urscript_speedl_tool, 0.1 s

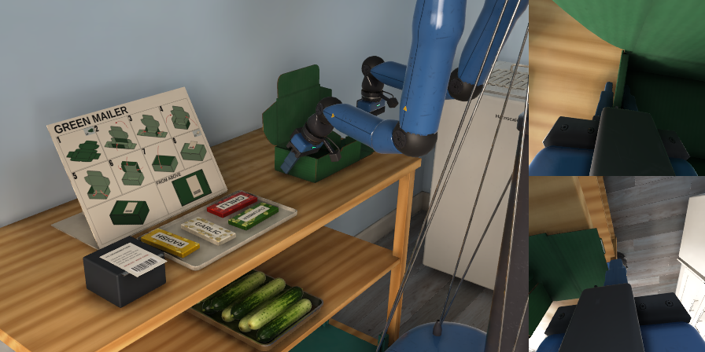R 341 712 2007, 0 100 0, 65 0 76, 0. L 71 706 1725, -47 84 29, 65 10 76, 17. Base. Camera 731, 0 39 92, 100 0 0

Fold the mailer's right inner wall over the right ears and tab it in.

speedl(in_tool([0.002, -0.007, 0.019, 0.00, 0.00, 0.00]), a=5) # right
rq_move(255) # right
speedl(in_tool([0.000, 0.000, 0.000, 0.00, 0.00, 0.00]), a=5) # left
rq_move(229) # left
set_base([0.000, 0.000, 0.00])
